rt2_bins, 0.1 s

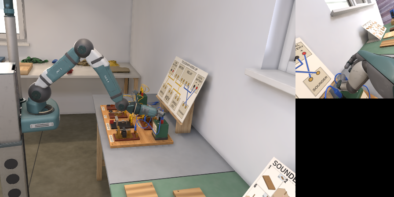R 694 -211 191, 92 28 -29, 29 -96 0, 12, tips 17 28 106, 17 66 108, 6 43 74. Base. Camera 38 -1443 755, 39 86 -33, 92 -39 7

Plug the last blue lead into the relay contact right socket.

0 126 127 142 128 128 128 224 128 128 128 128 128 128 128 128 128 128 128 128
